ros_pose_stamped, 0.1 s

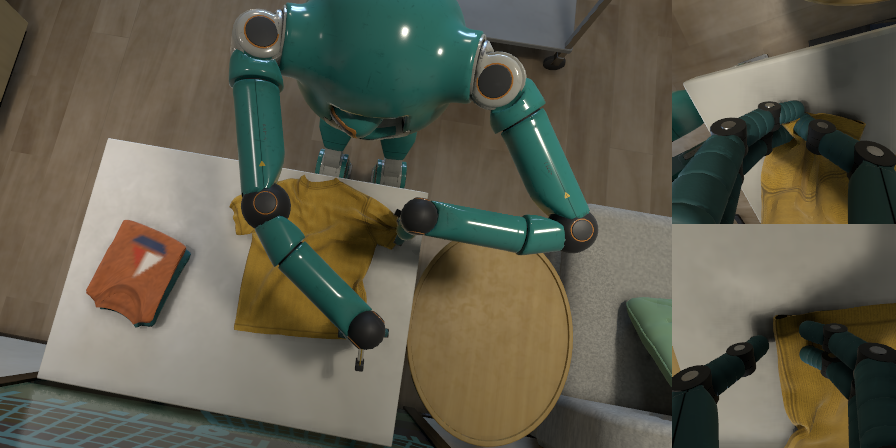R 590 67 23, 1 2 -100, 7 -100 -2, 25, tips 0 -21 146, 12 20 147, -12 21 147. L 320 134 28, -15 1 -99, 94 -31 -14, 0, tips 0 15 142, 12 8 143, -12 2 144. Base. Camera 589 13 1179, -20 -4 -98, -17 99 -1
right_pose: {position: {x: 0.5905, y: 0.0673, z: 0.0231}, orientation: {x: -0.999, y: -0.037, z: -0.007, w: 0.008}}
right_gripper: {position: 0.0248}
right_thumb: {thumb_x: 0.0000, thumb_y: -0.0213, thumb_z: 0.1456}
right_index: {index_x: 0.0115, index_y: 0.0204, index_z: 0.1468}
right_middle: {middle_x: -0.0115, middle_y: 0.0207, middle_z: 0.1469}
left_pose: {position: {x: 0.3204, y: 0.1336, z: 0.0284}, orientation: {x: -0.807, y: -0.586, z: 0.057, w: 0.046}}
left_gripper: {position: 0.0000}
left_thumb: {thumb_x: 0.0000, thumb_y: 0.0147, thumb_z: 0.1425}
left_index: {index_x: 0.0115, index_y: 0.0075, index_z: 0.1428}
left_middle: {middle_x: -0.0115, middle_y: 0.0019, middle_z: 0.1442}
base: {forward: 0.0000, left: 0.0000, turn_left: 0.000}

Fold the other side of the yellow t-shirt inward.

right_pose: {position: {x: 0.5905, y: 0.0674, z: 0.0222}, orientation: {x: -0.999, y: -0.038, z: -0.008, w: 0.009}}
right_gripper: {position: 0.0250}
right_thumb: {thumb_x: 0.0000, thumb_y: -0.0212, thumb_z: 0.1456}
right_index: {index_x: 0.0115, index_y: 0.0207, index_z: 0.1469}
right_middle: {middle_x: -0.0115, middle_y: 0.0209, middle_z: 0.1470}
left_pose: {position: {x: 0.3204, y: 0.1337, z: 0.0283}, orientation: {x: -0.807, y: -0.586, z: 0.057, w: 0.046}}
left_thumb: {thumb_x: 0.0000, thumb_y: -0.0092, thumb_z: 0.1297}
left_index: {index_x: 0.0115, index_y: 0.0231, index_z: 0.1324}
left_middle: {middle_x: -0.0115, middle_y: 0.0217, middle_z: 0.1321}
base: {forward: 0.0000, left: 0.0001, turn_left: 0.000}
